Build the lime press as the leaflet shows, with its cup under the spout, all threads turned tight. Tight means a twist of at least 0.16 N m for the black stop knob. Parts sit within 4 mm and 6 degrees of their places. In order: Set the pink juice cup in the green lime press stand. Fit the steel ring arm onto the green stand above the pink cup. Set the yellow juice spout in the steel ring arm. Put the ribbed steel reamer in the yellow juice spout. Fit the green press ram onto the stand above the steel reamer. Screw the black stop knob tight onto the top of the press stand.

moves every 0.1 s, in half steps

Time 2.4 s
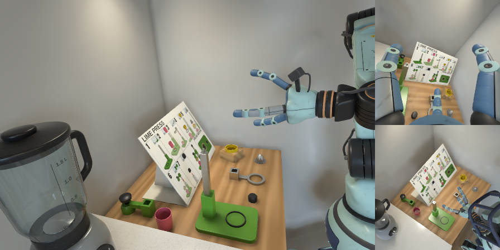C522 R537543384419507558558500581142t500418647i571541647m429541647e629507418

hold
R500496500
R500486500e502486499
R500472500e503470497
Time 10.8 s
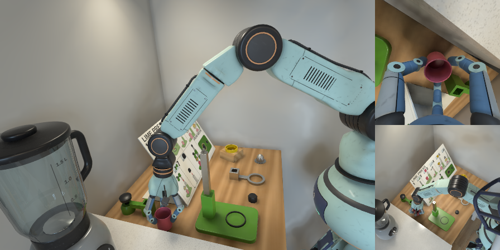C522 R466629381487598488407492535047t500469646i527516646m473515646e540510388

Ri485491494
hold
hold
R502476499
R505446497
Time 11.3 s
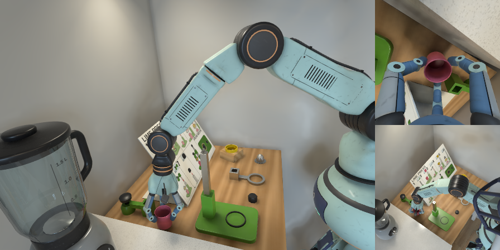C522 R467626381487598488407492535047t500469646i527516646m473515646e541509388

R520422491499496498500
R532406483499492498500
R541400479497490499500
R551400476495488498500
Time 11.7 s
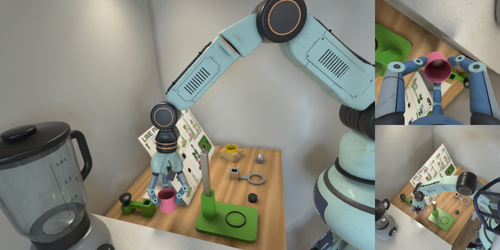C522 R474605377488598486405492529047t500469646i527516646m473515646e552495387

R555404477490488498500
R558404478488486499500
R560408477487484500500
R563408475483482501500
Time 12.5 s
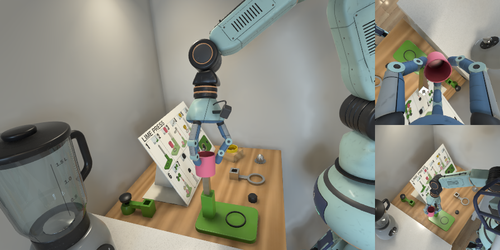C522 R506570366489592463401491507047t500469646i527516646m473515646e587472389

R596522493497490499500
R584560505505494497500
R559588517510496498500
R536600525514496496500
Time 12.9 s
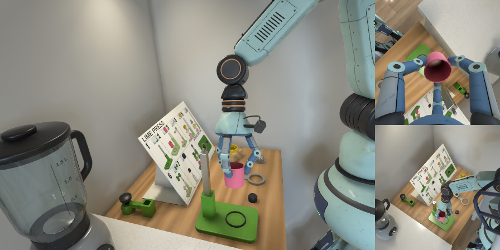C522 R522585368492594467400492502047t500469646i527516646m473515646e595470389

R521606530516494497500
R510606531517494499500t500513496i486490495m515491494
R505606531518494501500
R500598529518492501500
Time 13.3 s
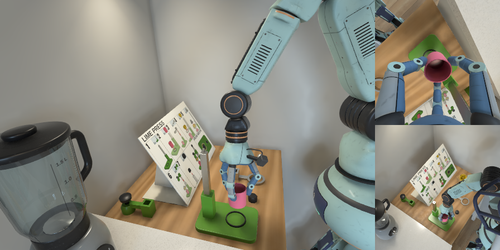C522 R524608375494597478400493496047t500469646i528515646m473515646e581475389

R497572521514494502500
R497550512508496503500
R499528507505498502500
R499512503
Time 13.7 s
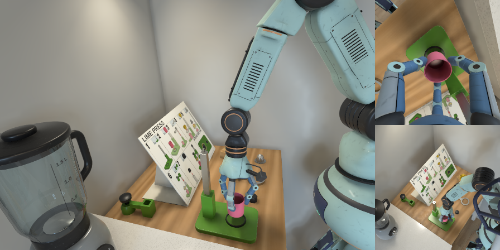C522 R523618378493598484401492493047t500469646i528515646m473515646e571480389

R498504501
hold
hold
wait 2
R501510497502500499500
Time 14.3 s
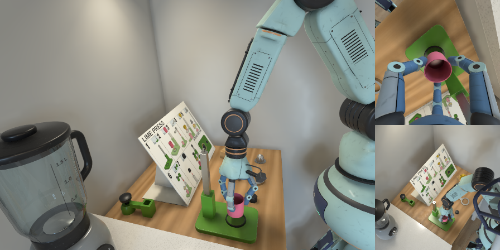C522 R523618378493598484401492493047t500469646i528515646m473515646e571480389

R500522496504500498500
R498524496
R499522498501500497500
R500520500
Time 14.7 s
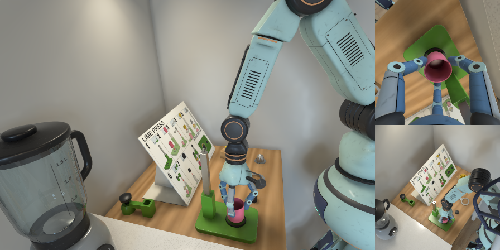C522 R523623377495599486400494493047t500469646i528515646m473515646e566483388

R500516500
R500510500
hold
hold
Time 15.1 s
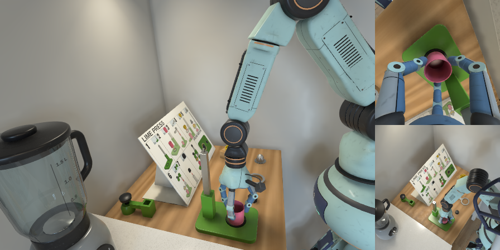C522 R523625377495599486400494493047t500469646i528515646m473515646e564484388

Rt500492500i505503500m495503500
Rt500491500i506503500m494503500
Rt500490500i506504500m494504500
Rt500490500i507504500m493504500
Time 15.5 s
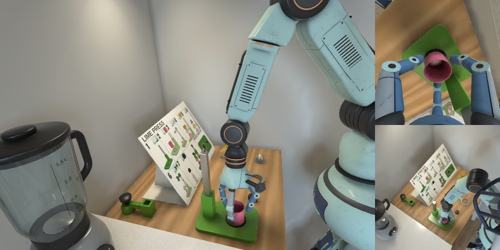C522 R523625377495599486400494493062t500459646i533519646m467519646e564485388

Rt500494500i507504500m493504500
Rt500498500
hold
hold
hold
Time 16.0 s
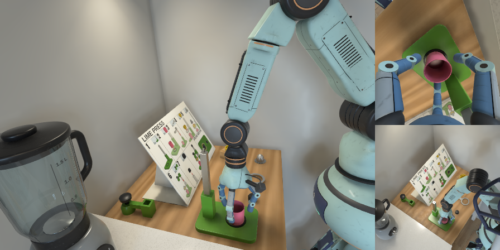C522 R523625377495599486400494493073t500455646i539522646m462522646e564485388

R502474504t500505500i496498500m504498500
R504448509500502500500
R513434527497518495500t500505500i496498500
R519436546497540488500t500501500i499500500m501500500
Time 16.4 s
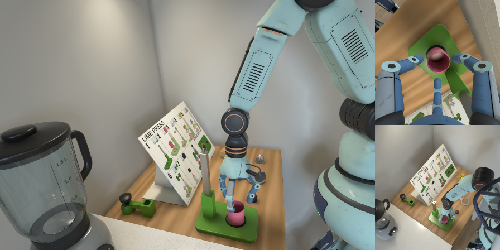C522 R524616380496599485400495498065t500460646i536520646m465520646e573479390

R521458561495562480500t500509498i489494498m511494498
R523486569493578475500t500501500i498499500m502499500
R520500572493586475500t500509498i489494498m510494498
R518504571493586475500t500497501i503502501m496502501
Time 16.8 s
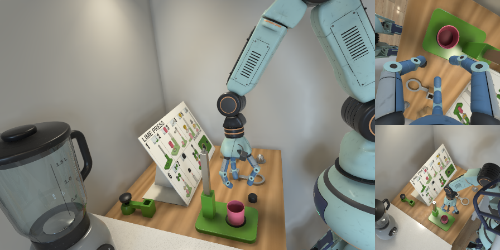C522 R529610395503598481415512552053t500465646i530517645m471517645e577477396

R513504571493586475500
R512504574493586475500
R512504574493586475500
R512506574495588474500
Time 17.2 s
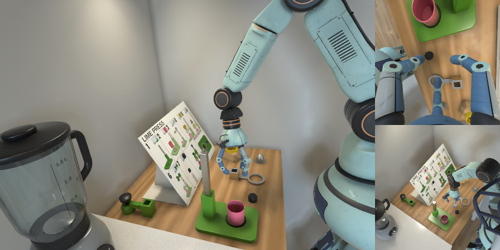C522 R532611410506596471468529590060t500462646i533519646m467519646e575480405

R509506573493588475500
R509506571491586476500
R511510572490586474500
R512514569490586474500
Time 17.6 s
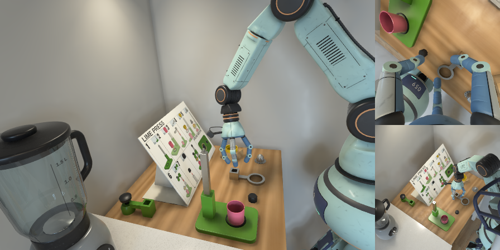C522 R534613426502592462536535587060t500462646i533519646m467519646e574485417

R511518567487586473500
R510522564486584474500
R508528560484582474500
R508530556482576475500
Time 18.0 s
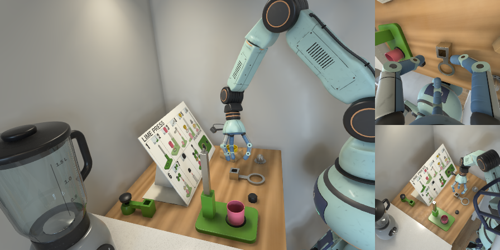C522 R536617440493588453586529542060t500462646i533519646m467519646e574492429

R507528543484562479500
R505522531489544485500
R504510514495522494500
R502502504
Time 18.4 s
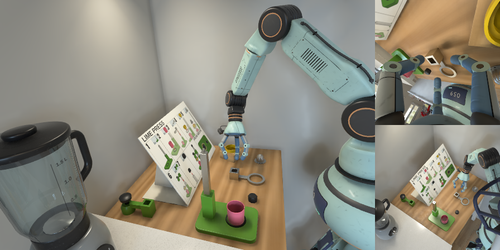C522 R537622447486584448598521508060t500462646i533519646m467519646e574497437

hold
R500500500500500500500
hold
hold
Rt500499500i490494501
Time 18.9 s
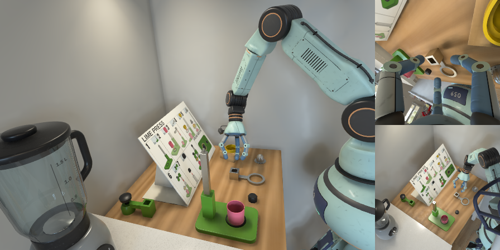C522 R537622447486584448598521507060t500462646i533519646m467519646e574497438

hold
Rt500499500i489494500
Ri491495499
hold
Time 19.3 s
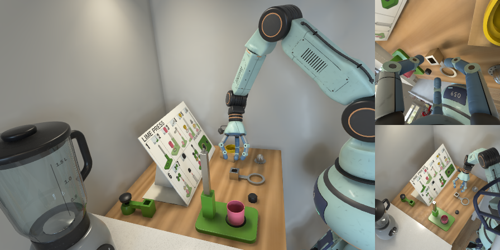C522 R537622447486584448598521507051t500461646i520512647m467519646e574497437

Ri497498500
hold
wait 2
R498518486
R496534473
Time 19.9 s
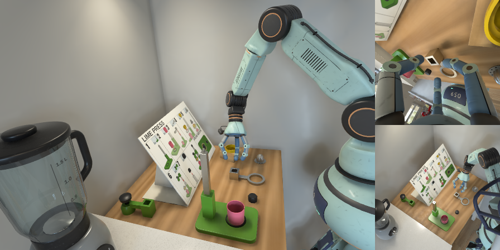C522 R537623446486584448598521507050t500461646i518510647m467519646e573498438

R495540471
R493536475502500499500
R494534478
R496528482
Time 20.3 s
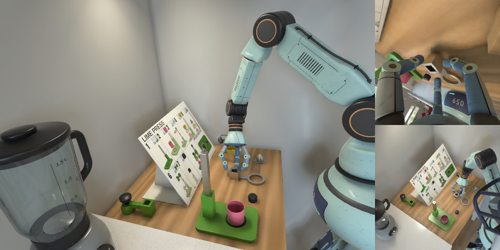C522 R536631440487585449598520508050t500461646i518510647m467519646e569501438

R498516490
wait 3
R500500500
hold
hold
Rt500514500m511494501
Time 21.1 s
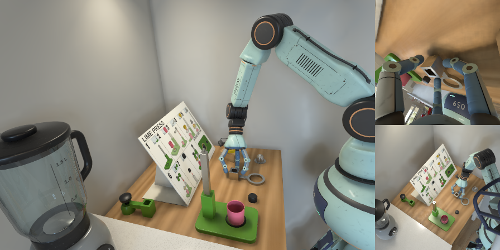C522 R536633439486585449598520508050t500461646i518510647m467519646e568502438

hold
Rt500511500m510494500
Rt500507500
Rt500508499m506496499
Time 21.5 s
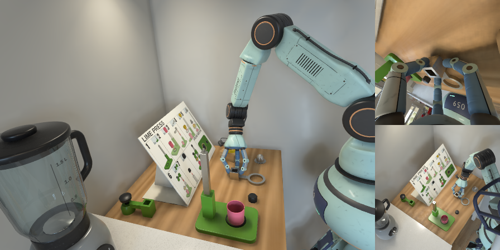C522 R536633439486585449598520508035t500473647i518510647m476515648e568502438

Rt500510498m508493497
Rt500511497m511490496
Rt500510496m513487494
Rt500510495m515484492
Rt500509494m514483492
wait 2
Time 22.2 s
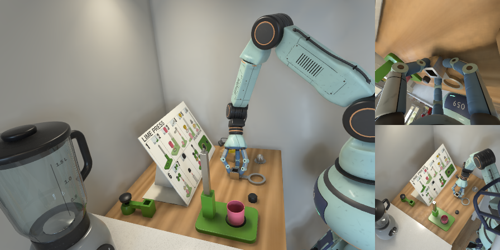C522 R536633439486585449598520508034t500474646i518510647m477515647e568502438

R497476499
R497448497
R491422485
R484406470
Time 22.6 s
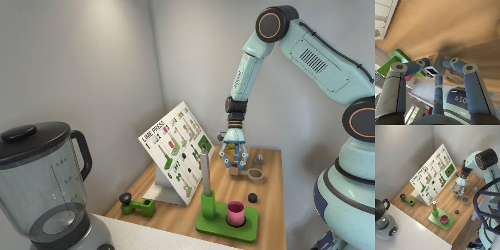C522 R535623437486585449598520507033t500473646i518510647m480516647e572496433

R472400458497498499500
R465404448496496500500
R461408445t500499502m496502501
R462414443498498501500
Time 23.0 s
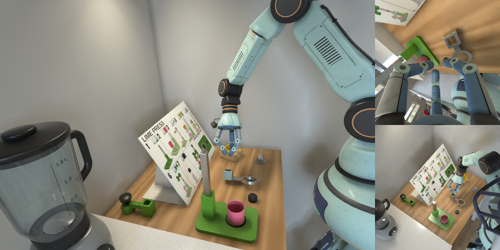C522 R528602427487585448597520509019t500482643i518510647m487503642e577484419

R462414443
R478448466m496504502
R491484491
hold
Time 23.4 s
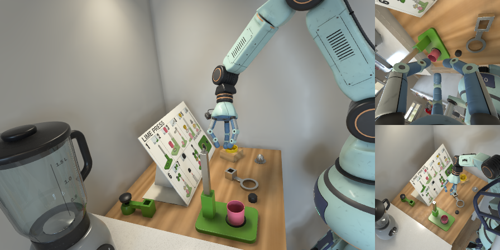C522 R523591419487584448597521510031t500476647i518510647m479512647e581479411

hold
hold
R508516512500506500500t500493500i509505500m494503500
R517534527500514500500t500486500i515509500m488507500
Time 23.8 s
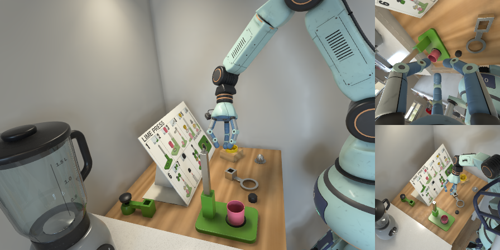C522 R523592420486584448598521508034t500474647i520511647m477513647e581479412

R526552543497520499500
R532564551497526499500
R537572556500530500500
R538572557502530499500
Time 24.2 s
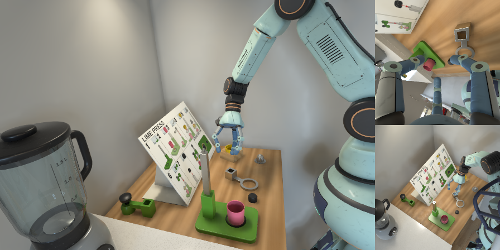C522 R529605431477583450597521489060t500462647i533519647m467519647e579484422

R538570557502530499500
R534564550504528498500
R529552539504522498500
R519534527504514500500
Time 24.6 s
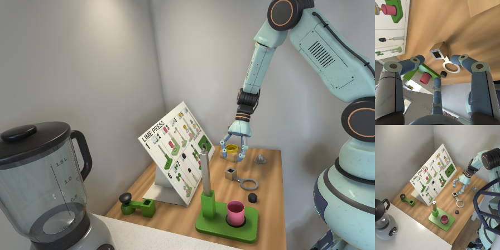C522 R536619442468584456593520470061t500462647i533519647m467519647e579490432

R509518514503508501500
hold
R500500500
hold
hold
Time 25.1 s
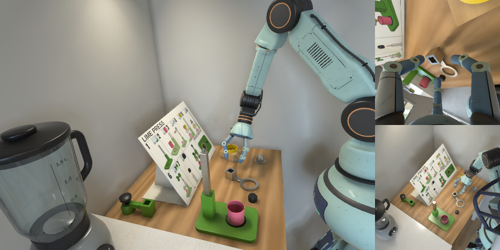C522 R538621444466584458592521467061t500462647i533519647m467519647e579491434

Rt500499500i489493501m499501500
hold
Ri488493500
Ri492496499
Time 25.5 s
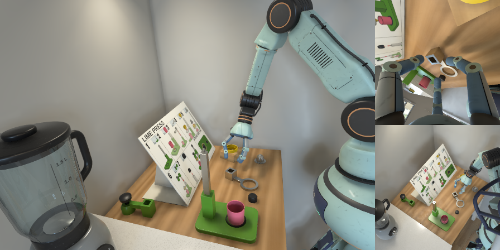C522 R538621444466584458592521467054t500461647i523513648m466520647e579491434

hold
hold
hold
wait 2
R494518492499502498500
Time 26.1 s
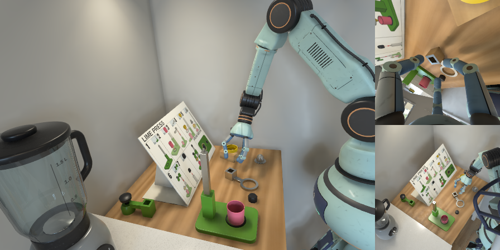C522 R538621444466584458592521467051t500461647i519511647m466520647e579491434

R490536483
R486540480
R485538483
R486532484
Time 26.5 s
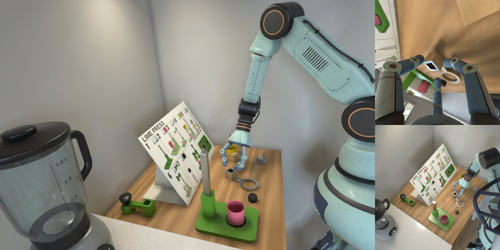C522 R535629440467584458592520466051t500461647i519511647m466520647e574496436

R490528487
R494516492
hold
hold
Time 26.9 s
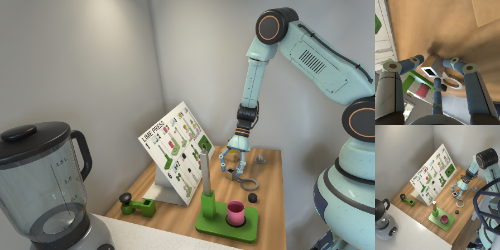C522 R533633438466585458592520466051t500461647i519511647m466520647e572499437

hold
hold
Rt500514500m512493500
hold
Rm511494500
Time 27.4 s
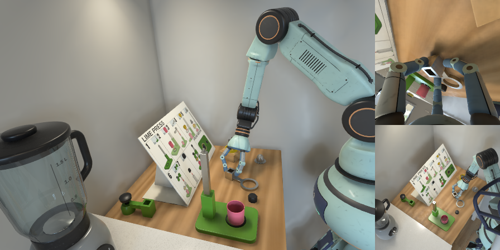C522 R533633438466585458592520466037t500472647i519511647m475515647e572499437

Rt500507499
Rt500509499m506496499
Rt500511498m508493498
Rt500511497m510490496
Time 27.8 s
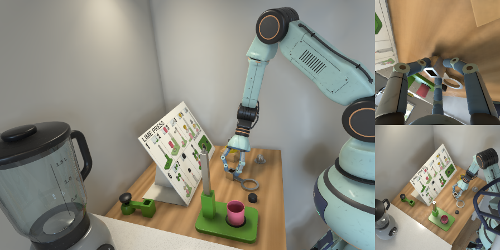C522 R533633438466584458592520466034t500475648i519511647m476516648e572499437

Rt500511495m512487494
Rt500510494m514484492
Rt500509493m514482492
hold
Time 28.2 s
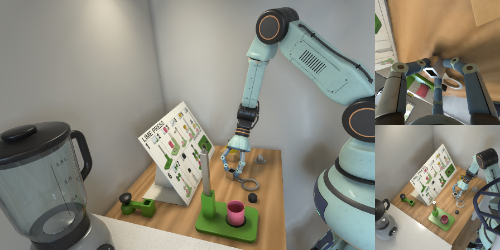C522 R533633438466585458592520466034t500474646i519511647m477515647e572499437

hold
R499476498
R498448496
R491424485500496500500
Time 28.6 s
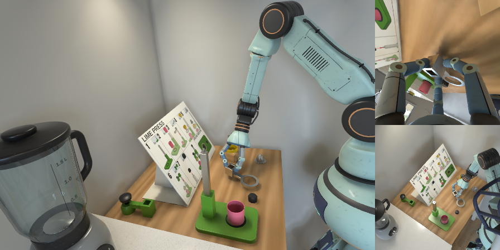C522 R533626437466585459592520466033t500473645i519511647m479515647e574495434

R482408471496490502500
R470404459495486504500
R463408449495484503500
R461412445496482502500
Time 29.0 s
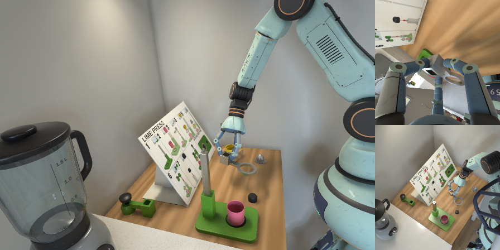C522 R526606427470583453595521476033t500473645i519511647m480515647e579484421

R461412445496482502500
R461410443496484502500
R463410444496484502500
R465412443498484501500
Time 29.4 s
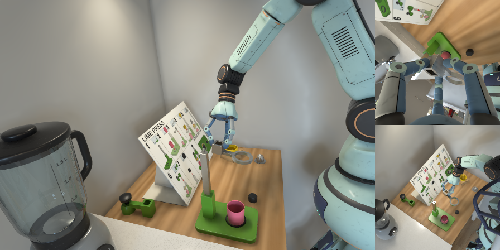C522 R518586415475582449597522488033t500473645i519511647m480515647e585477408

R462414443498486501500
R462414438498486501500
R463422435500484500500
R462434427502482499500
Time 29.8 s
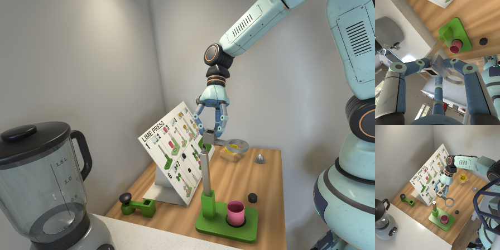C522 R510569401481583448598522500033t500473645i519511647m480515647e589473400

R464452426503484497500
R470476439503488497500
R479498459502492499500
R488506479500494500500
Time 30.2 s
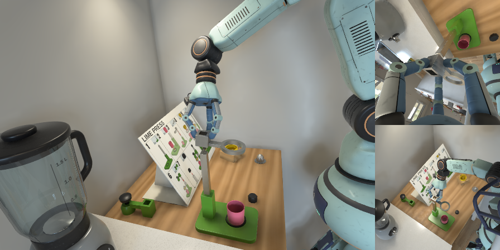C522 R504565389487585449598520509033t500473645i519511647m480515647e587473396

R496504491
hold
hold
R500498500
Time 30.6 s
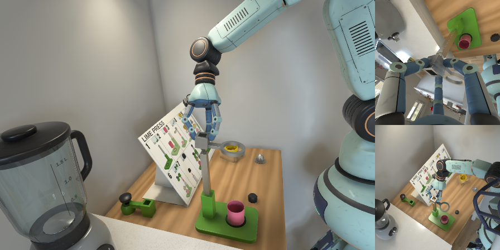C522 R504566388488585448598520509033t500473645i519511647m480515647e586473396

hold
hold
hold
R500500500499500498500
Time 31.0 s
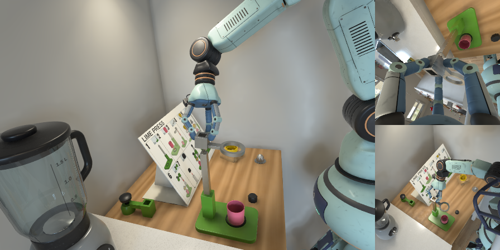C522 R504566388488585448598520509033t500473645i519511647m480515647e586473396

R500500500498500496500
R500500500496502495500
R500500500496502495500
R500500500497502495500
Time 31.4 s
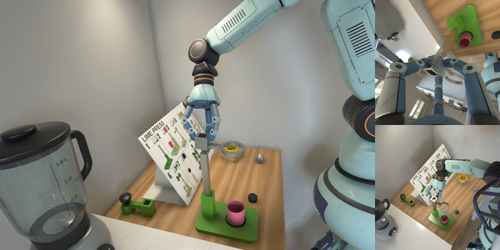C522 R504566388490584447598517508033t500473645i519511647m480515647e585474397

R502500499497502495500
R502502499496502495500
R500502500496502495500
R499500498496502495500
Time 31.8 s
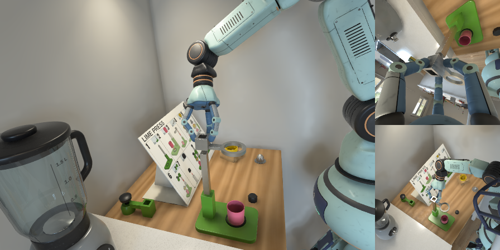C522 R504567388492583445599514506033t500473645i519511647m480515647e583475397

R499500498496502495500
R500502500498502496500
R500506500499502498500
R502510499
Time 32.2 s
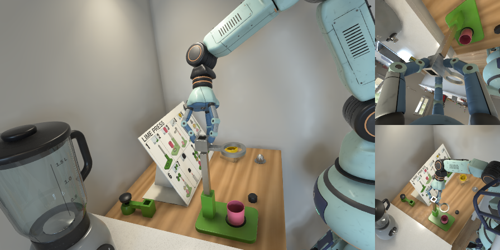C522 R504568387493582444599512504033t500473645i519511647m480515647e582475398

R502510499499500498500
R501508502
R501508502
R500510500
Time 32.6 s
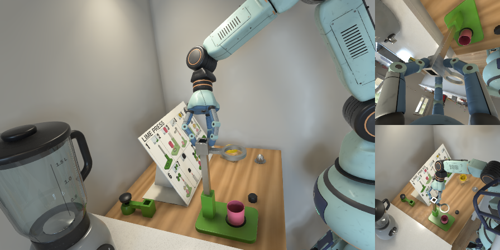C522 R504570387493582444599511504033t500473645i519511647m480515647e581476398

R500510500
R500510500
R501508502
R500506500
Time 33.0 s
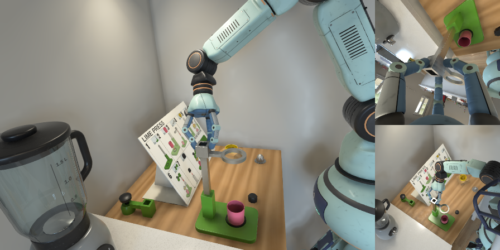C522 R504573387493582444599511504033t500473645i519511647m480515647e580476399

hold
hold
hold
R503516501
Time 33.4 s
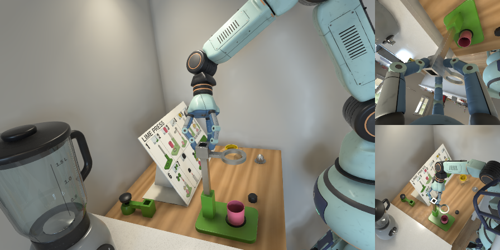C522 R504573387493583444599511504033t500473645i519511647m480515647e580476399

R501534502
R501544502
R500546500498500501500
R501546502
